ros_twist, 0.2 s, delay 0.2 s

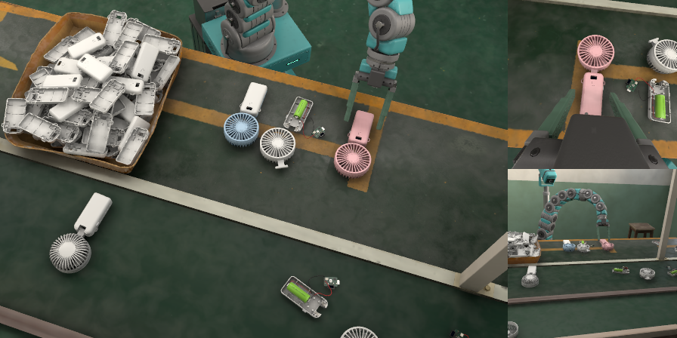R 608 29 792, 40 -39 -83, -70 -71 0, 66. Camera 1127 -519 1922, -41 20 -89, 46 89 -1

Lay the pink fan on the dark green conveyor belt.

twist: {linear: {x: 0.003, y: -0.004, z: -0.026}, angular: {x: 0.00, y: 0.00, z: 0.00}}
gripper: {position: 0.066}
